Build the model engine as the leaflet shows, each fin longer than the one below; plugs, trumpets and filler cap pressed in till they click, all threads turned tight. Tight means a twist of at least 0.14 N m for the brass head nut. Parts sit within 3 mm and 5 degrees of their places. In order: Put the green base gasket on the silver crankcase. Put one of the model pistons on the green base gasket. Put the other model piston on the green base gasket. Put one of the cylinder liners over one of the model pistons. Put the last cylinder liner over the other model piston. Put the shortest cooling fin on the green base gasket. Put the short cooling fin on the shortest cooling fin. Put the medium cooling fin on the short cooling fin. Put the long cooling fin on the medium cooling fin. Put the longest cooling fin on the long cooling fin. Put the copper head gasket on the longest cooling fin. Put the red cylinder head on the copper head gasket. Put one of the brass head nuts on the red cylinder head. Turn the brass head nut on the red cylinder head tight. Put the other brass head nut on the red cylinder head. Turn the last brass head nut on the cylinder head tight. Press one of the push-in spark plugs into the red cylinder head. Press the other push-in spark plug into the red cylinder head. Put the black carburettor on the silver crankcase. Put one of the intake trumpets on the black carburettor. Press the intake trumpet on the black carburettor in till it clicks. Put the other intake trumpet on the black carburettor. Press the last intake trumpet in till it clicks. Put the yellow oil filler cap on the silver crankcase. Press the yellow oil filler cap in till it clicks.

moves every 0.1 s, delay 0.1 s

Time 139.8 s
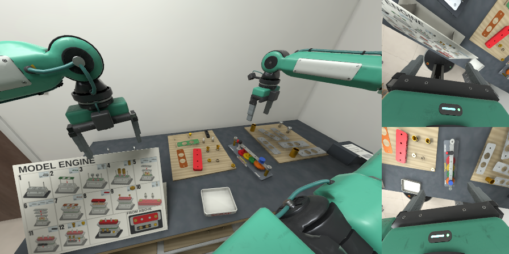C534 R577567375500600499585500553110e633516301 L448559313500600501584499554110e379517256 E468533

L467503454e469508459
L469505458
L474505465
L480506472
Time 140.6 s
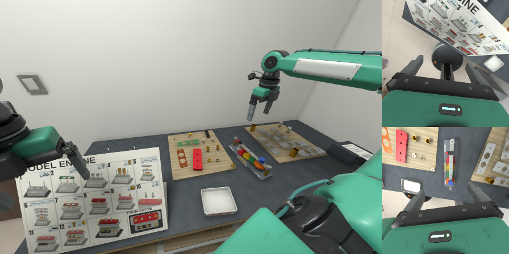C534 R577567375500600499585500553110e634516301 L429563286500600501584499554110e359524228 E468533

hold
L499500499
hold
hold
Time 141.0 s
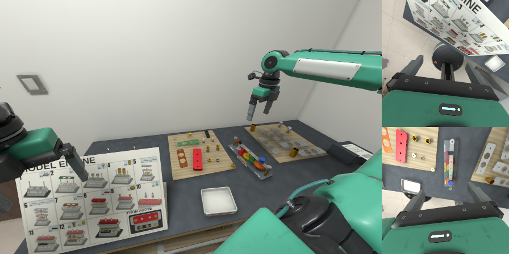C534 R577567375500600499585500553110e633516301 L429563286500600500584500554110e359525228 E468533

L499499498
L499499497
L499499498
hold
hold
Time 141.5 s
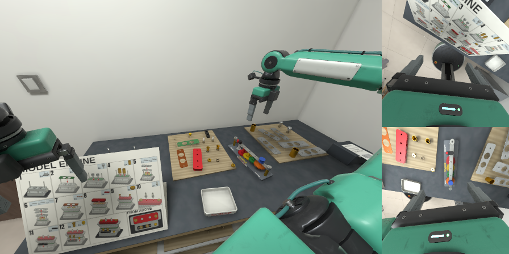C534 R577567375500600499585500553110e634516301 L428563286500600500584500554110e358525227 E468533

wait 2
R500499499501501501500
R500500500501502502500
R500501501501502503500
R500501503502503504500
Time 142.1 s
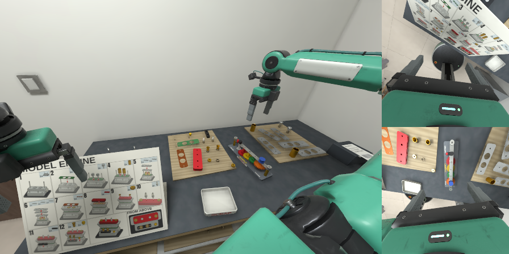C534 R577567376498600500585501552110e634517301 L428563286500600500584500554110e359525227 E468533

R500502503502504505500e507513500
R499503504502505507500
R498503506503505508500e507518502
R497503506503506508500e508520502
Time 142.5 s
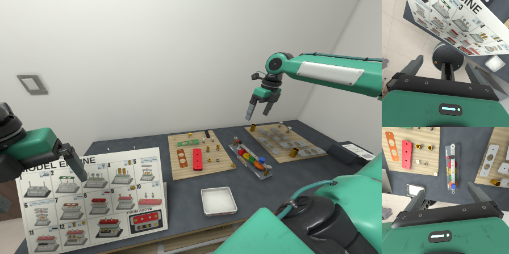C534 R577569378490599503588507547110e637522300 L428563286500600500584500554110e358525227 E468533

R495504507503506509500e507521503
R493504508503506510500e506521504
R491504510503506510500e505524507
R488503511503507511500e505527508
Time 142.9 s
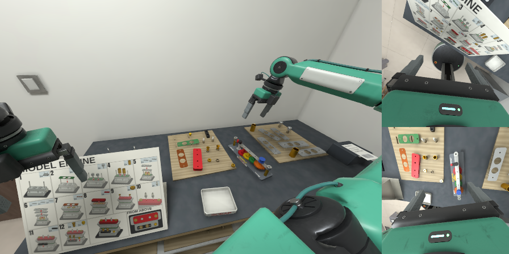C534 R575571382477597509590518539110e640531301 L428563286500600500584500554110e358525227 E468533

R485503512502507512500e503527510
R484502511502505512500e502527510
R482503509501504511500e500527512
R481504507500502510500e498526514
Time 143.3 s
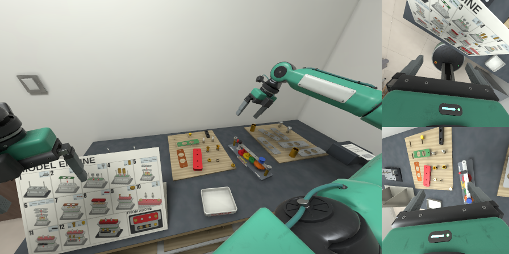C534 R568573387462591515589533532110e642542304 L428563286500600500584500554110e358525227 E468533

R480507503499499508500e496523515
R479508500498496506500e494521517
R477508498498494504500e492520519
R475506497498493503500e492518520
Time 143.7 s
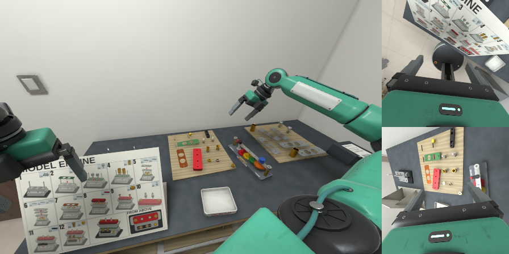C534 R559576390450586512584544532110e641552310 L428563286500600500584500554110e358525227 E468533

R474505496498493503500e489514521
R472503496499492502500e488512521
R471501495499492501500e486510522
R471499495500491500500e485506522 Le501500501
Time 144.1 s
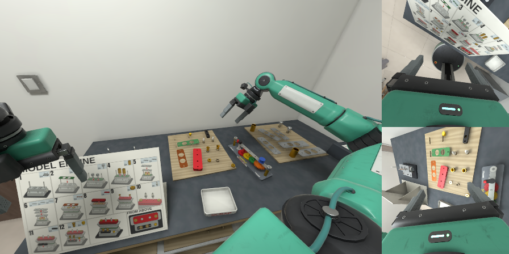C534 R548578389446584504578548540110e636558318 L428563286500600500584500554110e358525227 E468533

R474499494500490499500e484503521
R475499492501488497500e483498521 Le501500501
R480501491501487495500e483495519
R486500491501487494500e485492517 Le500500500
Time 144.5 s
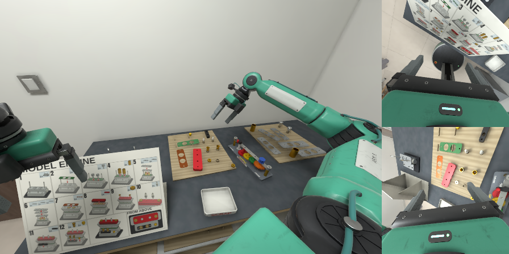C534 R536579387448585496572547551110e630560327 L428563286500600500584500554110e359524227 E468533

R488500492501487493500e485489515
R490497493502488493500e485486514
R492496493502489492500e487486512
R495495493503490492500e487485511
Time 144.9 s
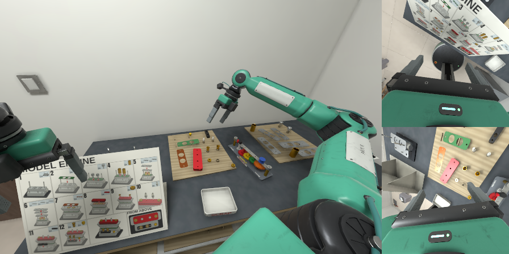C534 R531579384458590488565538565110e624555333 L428563286500600500584500554110e359524227 E468533

R497494495503490492500e488483509
R500494498503491492500e489481507
R502493501503492492500e490482506
R505492504504492492500e490482505
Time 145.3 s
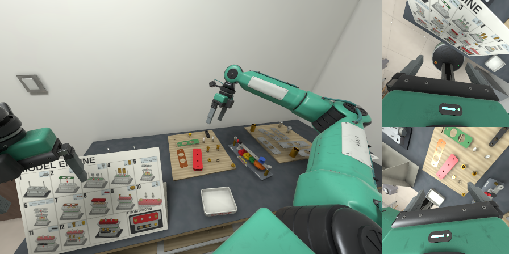C534 R530577382472595487559527576110e619548337 L428563286500600500584500554110e359524227 E468533

R508492507505493492500e492482503
R509492509505494493500e493481501
R510492509505495493500e494482500
R510491509505496493500e494485500
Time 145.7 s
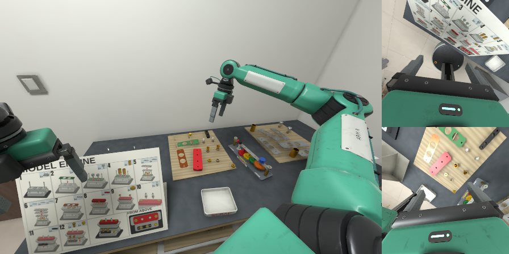C534 R533574386484598491552516584110e616540337 L428563286500600500584500554110e359524227 E468533

R510491508504496494500e495487500
R510491506503497495500e496487499
R510492505503498495500e496488499
R508493505503498496500e496489499
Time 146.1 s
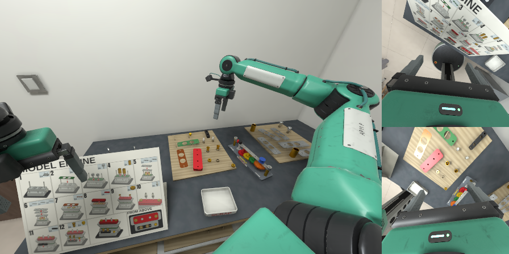C534 R538570390494600496548506587110e615534337 L428563286500600500584500554110e359524227 E468533

R506493503502498497500
R505494502501499497500
R504496501501499498500
hold
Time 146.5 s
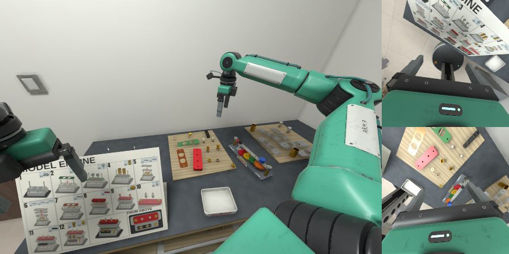C534 R541568392499600499546501589110e614531336 L428563286500600500584500554110e359524227 E468533

hold
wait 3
R499498498
R499497497
hold
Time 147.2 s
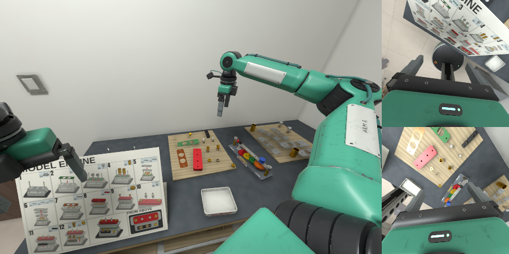C534 R542567392500600500546501589110e614531336 L428563286500600500584500554110e359524227 E468533

hold
R477505510501489500460e479487511
R455512521501478500460e459480522
R446520524500476499460e452485526
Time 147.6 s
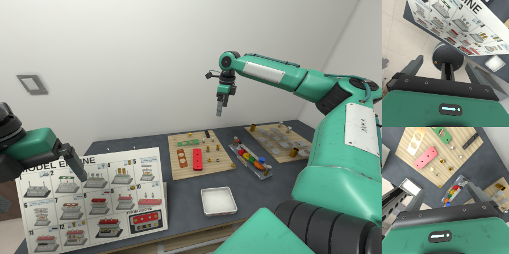C534 R537568394500600500540500592102e611529338 L428563286500600500584500554110e358524227 E468533

R449527522501479500479e454495525
R456535519501483501500e458503523
R462542517501486501500e462509521
R466547515501488501500e464514520
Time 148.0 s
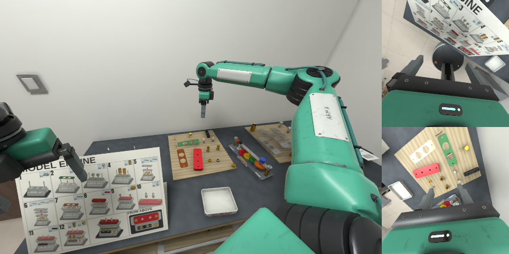C534 R516580404501600500509500600059e592525348 L429563286500600500584500554110e359524227 E468533

R469551513501488500500e466518518
R472553512501488500500e468522517
R476554510501488501500e471524515
R484551506e478522511
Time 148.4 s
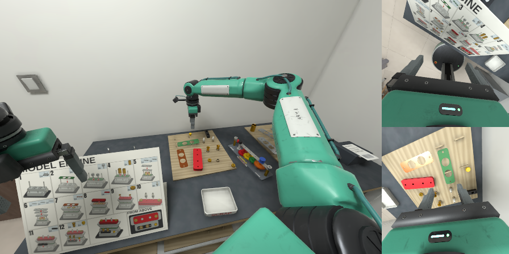C534 R502603411501600500490500599059e577533356 L429563286500600500584500554110e359524227 E468533

R493548502e485523509
R497540500e491520506
R500532499e492515505
R500521499
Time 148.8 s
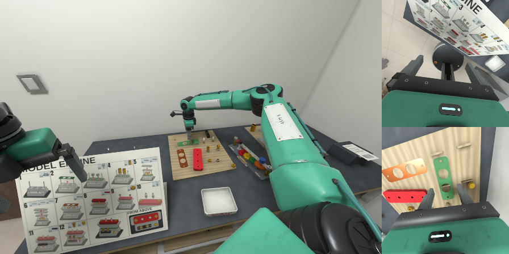C534 R498624413500600500484500599059e571542359 L429563285500600500584500554110e359524227 E468533

R500513499500499500500
R500505499
hold
hold
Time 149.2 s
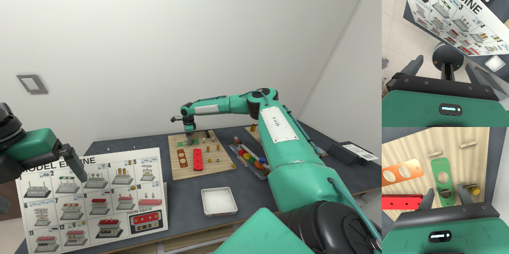C534 R498631413500600500483500598059e570545360 L429563285500600500584500554110e359524227 E468533

hold
hold
hold
R501499499
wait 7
R500498499
R500499499501500498500
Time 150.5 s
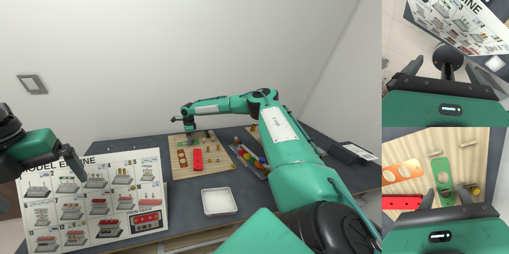C534 R498631413500600500483500599059e570545360 L429563286500600500584500554110e359524227 E468533

R500501498502500495500
R500504497502500493500e487505503
R499506497502499494500e490510503
R500508498501500496500e493510502
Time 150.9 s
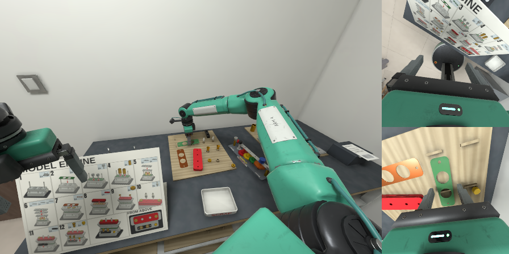C534 R498632412506600502483499598059e567545361 L429563286500600500584500554110e359524227 E468533

R500507498
R501506498
hold
hold
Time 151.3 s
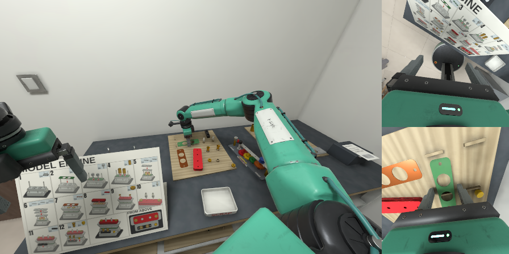C534 R498635412510599503483499598059e566548361 L429563285500600500584500554110e359524227 E468533

R500499499500500500496
hold
R500499499500500500496
hold
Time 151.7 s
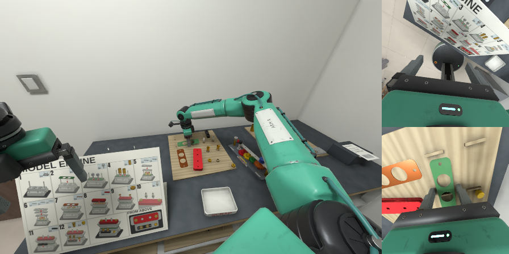C534 R498636412510599503483499598055e566548361 L429563286500600500584500554110e359524227 E468533

R500498499501500500496
hold
R500499499500500500496
R500499499
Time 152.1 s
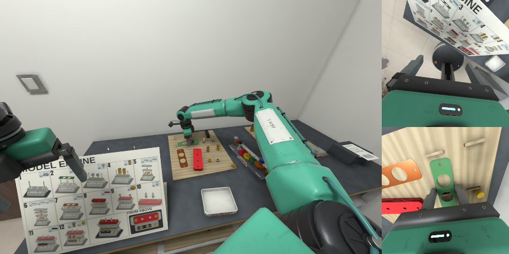C534 R498636412510599503483498598048e566548361 L429563286500600500584500554110e359524227 E468533

R500499499500500500496
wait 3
R500499499500500500496
hold
hold
R500493499
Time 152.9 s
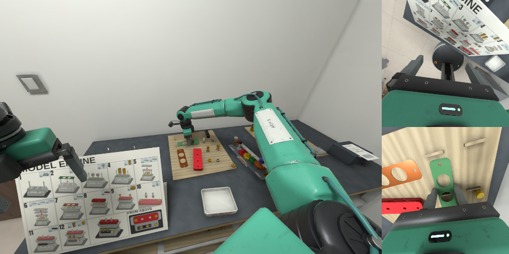C534 R498636412510599503483499598043e566548361 L429563286500600500584500554110e359524227 E468533

R500486499
R500477499
R500469498e501487498
R496459496e499482497
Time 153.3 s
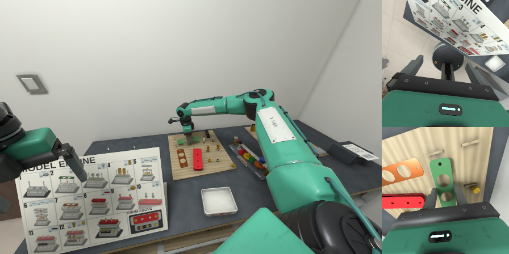C534 R498629412510599503483499598043e567546361 L429563285500600500584500554110e359524227 E468533

R489453492e494480497
R475455485500500501500e486481498
R463461479e477484499
R455468475499501501500e469486499
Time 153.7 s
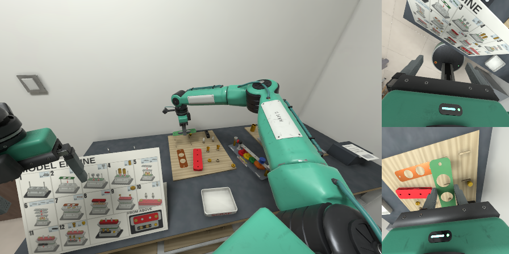C534 R490610408509600503483498599043e566537359 L429563286500600500584500554110e359524227 E468533

R451475473e465490499
R450481472499501502500e463492499
R449487471e461494497
R448491471500501502500e459497496
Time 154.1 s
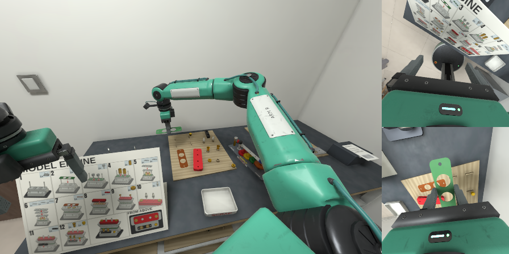C534 R468600396507600502485499599043e552531359 L429563286500600500584500554110e359524227 E468533

R447494471500501502500e458500495
R448496471500501503500e457501494
R448498471499502503500e456503492
R449498471e454506490
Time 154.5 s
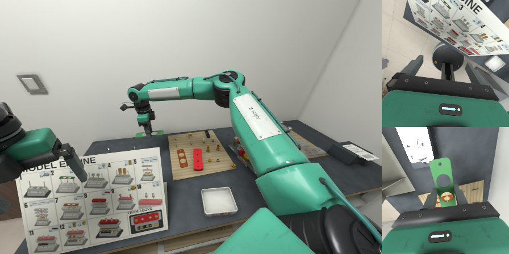C534 R445598383504600501486499599043e535530356 L429563286500600500584500554110e359524227 E468533

R451499472500501502500e455506488
R457500475500501502500e461506487
R463499479500501502500e466506487
R471501483e472508489
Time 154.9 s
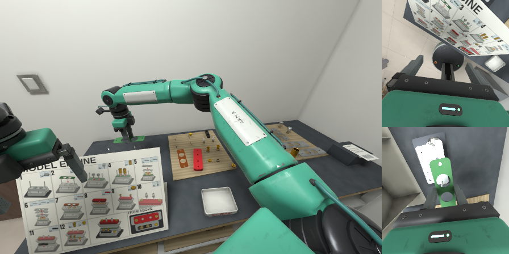C534 R424598372502600500488500599043e516531351 L429563285500600500584500554110e360524227 E468533

R478504487500500501500e477509491
R488508493500500501500e486508495
R497508497
R502505499
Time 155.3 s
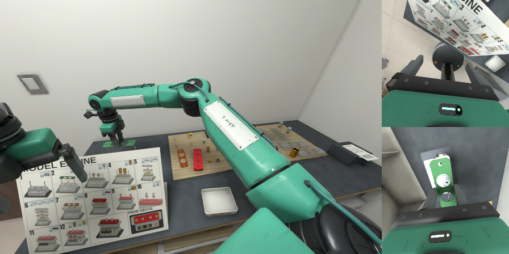C534 R416601367501600500489500599043e507534348 L429563286500600500584500554110e360524227 E468533

hold
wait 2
R501499500
hold
hold
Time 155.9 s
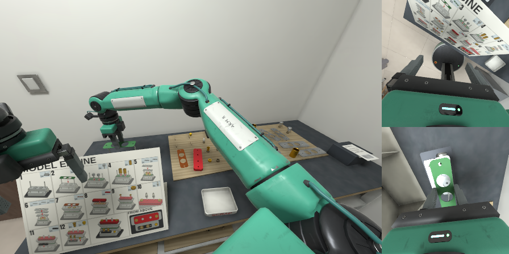C534 R416602367500600500488500599043e507534348 L429563285500600500584500554110e359524227 E468533

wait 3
R502503499
R503508500501499500500
R503509500
R502508500
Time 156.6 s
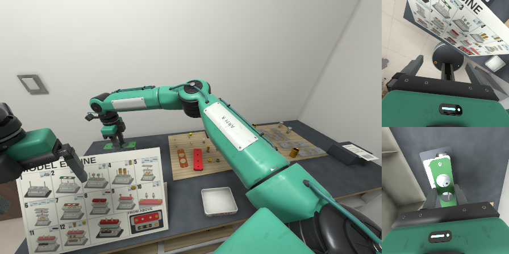C534 R416604367501600501488499599043e507535348 L429563285500600500584500554110e359524227 E468533

R502506500
R501504500
R501502499
hold
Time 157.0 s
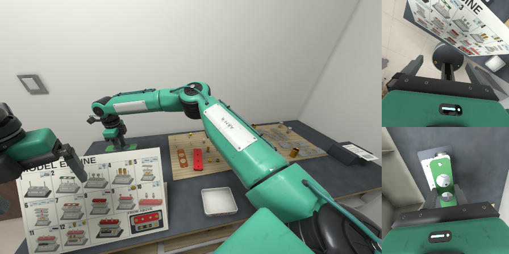C534 R416607368501600501488499599043e507537349 L429563285500600500584500554110e359524227 E468533

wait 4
R502499500
hold
hold
R502507500
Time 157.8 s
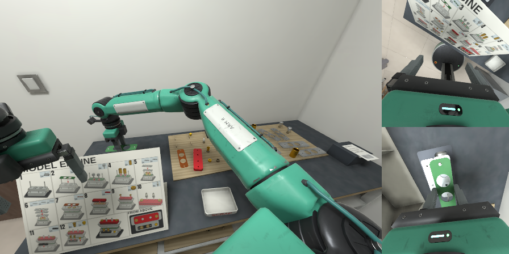C534 R416607368500600501488499599043e507537349 L429563285500600500584500554110e359524227 E468533

R502515500
R502523500e495511500
R502526500
R502525499
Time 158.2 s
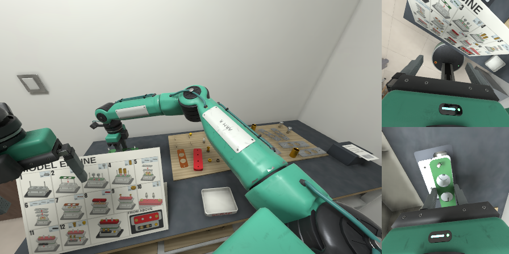C534 R416615368500600501488499599043e507540349 L429563285500600500584500554110e360524227 E468533

R502522499
R502515500
R502508500
R502503500
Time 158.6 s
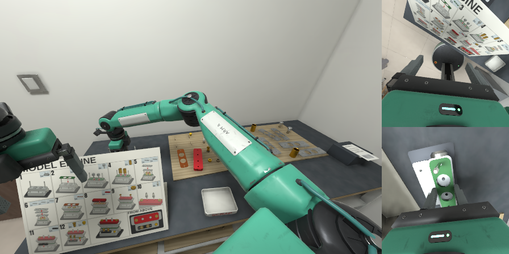C534 R416623368500600501487499599043e506545350 L429563285500600500584500554110e360524227 E468533

hold
hold
hold
E491507
E469527
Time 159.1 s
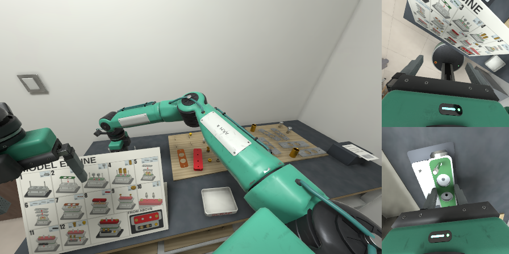C534 R416624368501600501487499599043e506546350 L429563286500600500584500554110e360524227 E468533

E442550
E426564
E432558
E457537
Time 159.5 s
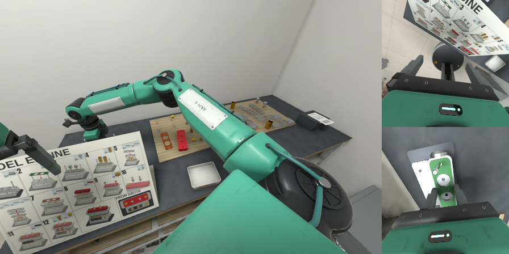C543 R390620350500600501468499595043e481542350 L419559272500600500572500569110e362520201 E457543

hold
hold
hold
hold
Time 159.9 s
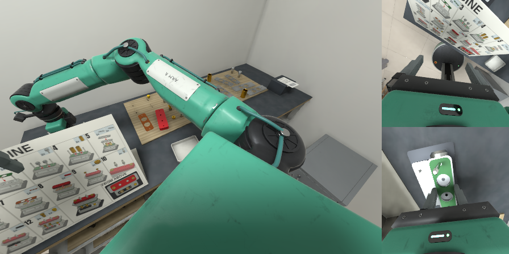C551 R373618334500600501454499589043e464539347 L413557261500600500561500579110e368518182 E448550

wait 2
E504497
E523481
E550457
E571439
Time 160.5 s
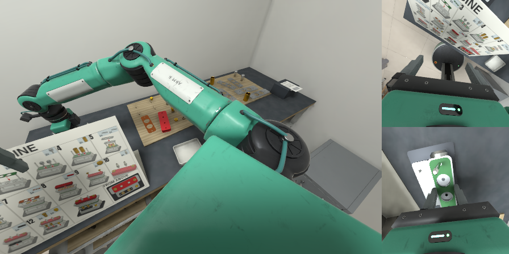C548 R379618339500600501459499591043e469540349 L415557264500600500565500576110e366518188 E451547

E572439
E551457
hold
hold
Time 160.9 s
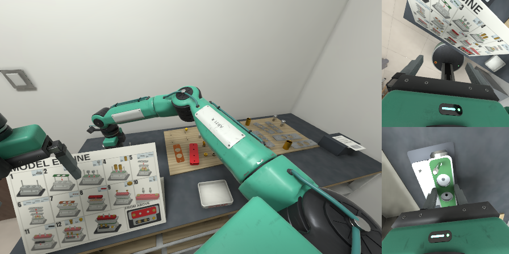C535 R413624366501600501485499599043e503545350 L427562284500600500583500556110e360524224 E467534

hold
hold
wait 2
R502500500500500500513
R502499500
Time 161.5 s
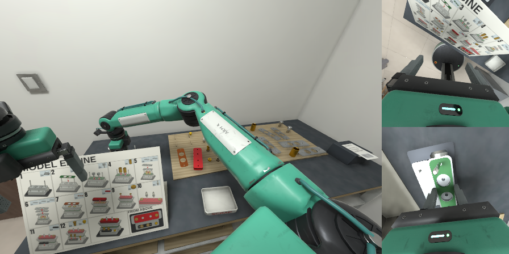C534 R416624368501600501487499599043e506545350 L429563286500600500584500554110e360524227 E468533

R502493499
R501484499501500500500
R501471499e499486497
R502462499500500500496e501481496
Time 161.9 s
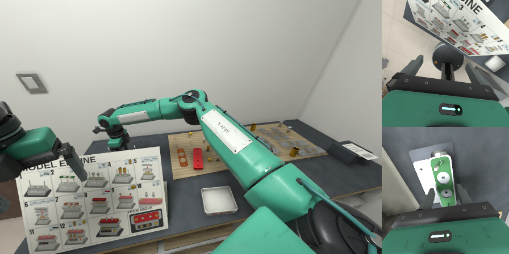C534 R416621368501600501488499599056e506544350 L429563285500600500584500554110e360524227 E468533

R506453502e506478497
R514452507500502500500e513478500
R532470517500507500496e527486509
R548489526500511500500e540492515
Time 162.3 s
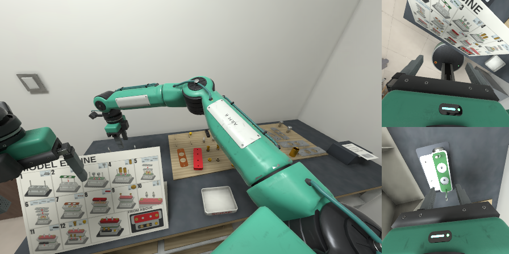C534 R421601370501600502490498600048e510533349 L429563286500600500584499554110e360524227 E468533

R554499531499512500496e545496515
R554500531499512500500e543499513
R554499530500512500500e544501511
R554499529500511500500e543500508
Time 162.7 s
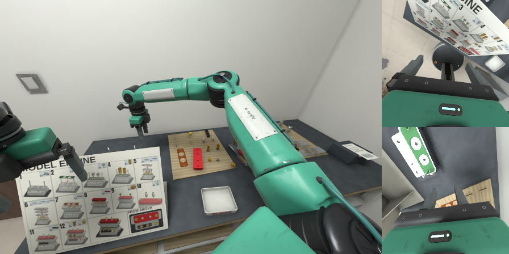C534 R444600384501600501509499600044e530530355 L429563285500600500584500554110e359524227 E468533

R554499529500511500500e540501506
R553499530500511500500e538502504
R549500528500511500497e533505503
R544499525500510500500e528504501
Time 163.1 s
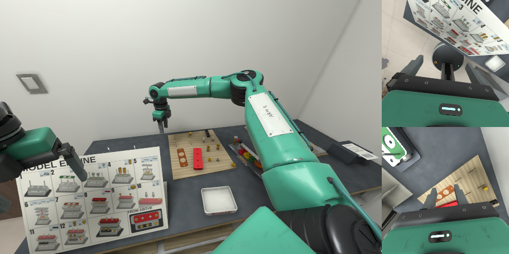C534 R467600397500600501526499597044e550530358 L429563286500600500584500554110e359524227 E468533

R536499519500508500500e521502500
R528498515500506499500
R519499510500504499500
R512499506500502500500
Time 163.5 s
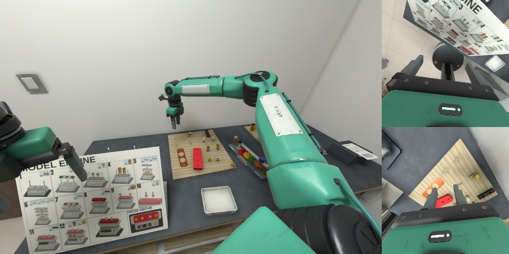C534 R482600406501600501537499593041e561531358 L429563286500600500584500554110e359524227 E468533

R506499502500501500500
hold
hold
hold
hold
